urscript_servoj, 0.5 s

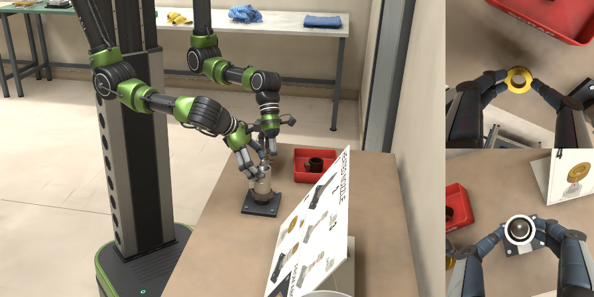R joints -21 17 76 50 -73 56, 615 87 114, 51 34 -79, 55 -84 -1, 43, tips 0 -30 145, 12 30 146, -12 30 146. L joints 3 -6 103 16 -64 152, 475 219 59, -7 2 -100, 93 -37 -7, 36, tips 0 26 144, 12 -28 147, -12 -27 146. Torso joints 769. Base. Camera 1539 -621 765, -76 47 -45, 54 84 -1
servoj([-0.3597, 0.2951, 1.3186, 0.8764, -1.2729, 0.9837]) # right
rq_move(168) # right
set_thumb([0.000, -0.030, 0.145]) # right
set_index([0.012, 0.030, 0.146]) # right
set_middle([-0.012, 0.030, 0.146]) # right
servoj([0.0561, -0.1076, 1.7966, 0.2831, -1.1200, 2.6604]) # left
rq_move(182) # left
set_thumb([0.000, 0.026, 0.144]) # left
set_index([0.012, -0.028, 0.147]) # left
set_middle([-0.012, -0.027, 0.146]) # left
set_torso([0.769])
set_base([0.000, 0.000, 0.0000])

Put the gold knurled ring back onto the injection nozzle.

servoj([-0.2564, 0.1379, 1.6869, 0.8738, -1.4859, 1.0811]) # right
rq_move(105) # right
set_thumb([0.000, -0.046, 0.145]) # right
set_index([0.012, 0.045, 0.146]) # right
set_middle([-0.012, 0.045, 0.147]) # right
servoj([0.0556, -0.1075, 1.7978, 0.2824, -1.1210, 2.6613]) # left
rq_move(212) # left
set_thumb([0.000, -0.004, 0.130]) # left
set_index([0.012, -0.001, 0.137]) # left
set_middle([-0.012, -0.002, 0.137]) # left
set_base([0.000, 0.000, 0.0004])
